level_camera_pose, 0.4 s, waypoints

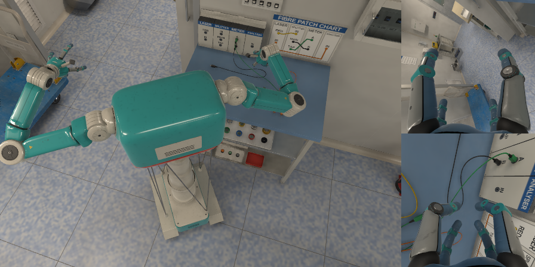R 321 1203 1155, -6 84 55, 73 -33 59, 39, tips 0 -26 123, 26 0 123, 0 26 123, -27 0 123. L -588 936 900, 11 47 88, 91 30 -27, 126, tips 0 73 123, 73 0 123, 0 -73 123, -73 0 123. Base. Camera 1364, -1 87 49, 100 1 0
R580801539494584555573467559039t500500500i500500500m500500500r500500500 L353734475511547588591530473126t500500500i500500500m500500500r500500500 B500500500

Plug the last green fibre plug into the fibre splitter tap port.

R600822511484574565557453567039m500499500
